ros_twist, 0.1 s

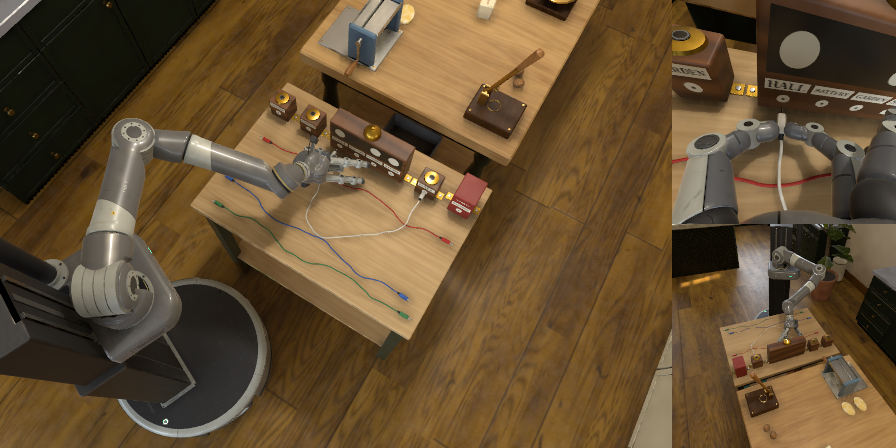R 776 117 38, 78 19 -60, 35 -92 16, 5, tips 0 -18 159, 30 126 156, 0 10 161, -30 123 158. Camera 310 -525 1466, 22 29 -93, 80 -59 0

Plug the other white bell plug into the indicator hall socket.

twist: {linear: {x: 0.025, y: 0.009, z: -0.001}, angular: {x: 0.02, y: 0.03, z: 0.09}}
gripper: {position: 0.000}
thumb: {thumb_x: 0.000, thumb_y: 0.000, thumb_z: 0.000}
index: {index_x: 0.000, index_y: 0.000, index_z: 0.000}
middle: {middle_x: 0.000, middle_y: 0.000, middle_z: 0.000}
ring: {ring_x: 0.000, ring_y: 0.000, ring_z: 0.000}
